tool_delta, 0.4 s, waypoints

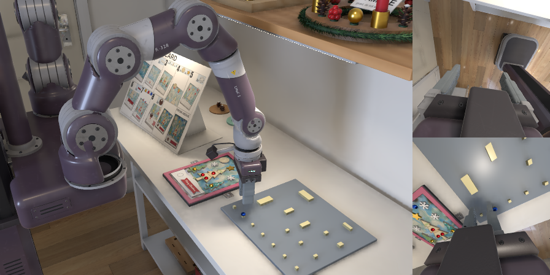R 88 663 885, 0 100 1, 15 1 -99, 26. L -519 594 1324, 0 100 -1, 49 -1 -87, 94. Base. Camera 1495, -1 48 88, 100 3 0

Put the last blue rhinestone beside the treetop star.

R492535502499499508500 L500500500501500500500 B500500501
